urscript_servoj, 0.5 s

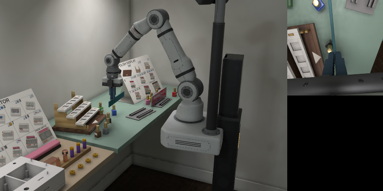R joints 8 24 114 4 44 77, 526 -56 155, -2 6 -100, -100 -3 1, 4. Torso joints 522. Camera -242 1734 807, 29 -90 -31, -95 -31 1
servoj([0.1454, 0.4113, 1.9822, 0.0758, 0.7729, 1.3392])
rq_move(246)
set_torso([0.522])

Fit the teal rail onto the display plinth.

servoj([-0.0984, 0.5650, 1.7722, 0.1033, 0.8098, 1.5163])
rq_move(255)
